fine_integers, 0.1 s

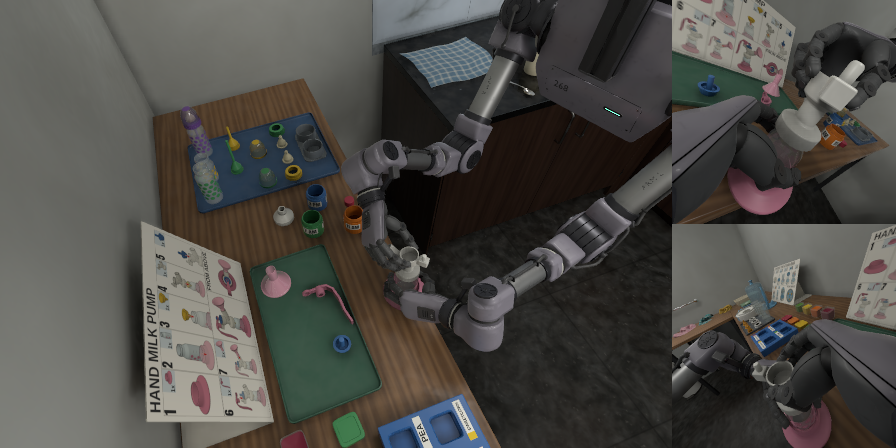R 550 -20 987, -35 73 -58, 90 44 0, 34, tips 16 22 124, 23 70 125, 5 71 125, -12 63 121, -32 66 109. L 544 -23 881, -39 -82 -42, -91 43 1, 53, tips 14 -14 124, 24 -80 125, 5 -83 125, -11 -40 62, -27 -37 57. Base. Camera 911 308 1733, -30 -53 -79, -82 57 -7
54988,-2043,98664,-11998,-19163,-6211,3362,1584,2168,12414,2252,6978,12545,500,7082,12478,-1221,6305,12117,-3200,6576,10898,54396,-2257,88115,11183,-17544,7066,5294,1407,-1397,12402,2353,-8048,12546,500,-8335,12525,-1139,-4017,6242,-2702,-3722,5668,0,0,0

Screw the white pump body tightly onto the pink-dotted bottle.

55214,-2013,98683,-9039,-20358,-4654,1899,2138,6581,10504,2057,4384,11601,500,5514,11914,-1224,5845,11936,-3490,6378,10887,54547,-2155,88290,9170,-18382,5799,5226,1397,-1413,12394,2347,-7983,12545,500,-8239,12519,-1141,-4017,6447,-2702,-3722,5822,0,-1,0
